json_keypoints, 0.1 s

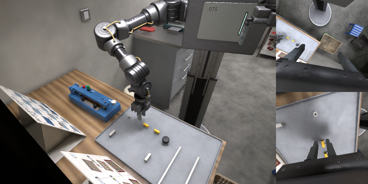R 441 -317 74, 0 0 -100, -94 33 0, 26. L 296 113 466, 0 0 -100, 0 100 0, 110. Camera 991 -151 714, -73 -24 -64, -30 95 -2
{"right": {"points": [440.8, -317.8, 193.8, 462.4, -325.2, 73.8, 418.7, -309.6, 73.9]}, "left": {"points": [296.3, 112.6, 585.5, 296.3, 177.5, 465.5, 296.3, 47.5, 465.6]}}

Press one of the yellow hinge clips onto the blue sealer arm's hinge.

{"right": {"points": [451.5, -290.5, 169.7, 473.3, -297.9, 49.6, 429.7, -281.9, 49.7]}, "left": {"points": [295.9, 112.2, 585.7, 295.8, 177.2, 465.7, 295.9, 47.2, 465.8]}}
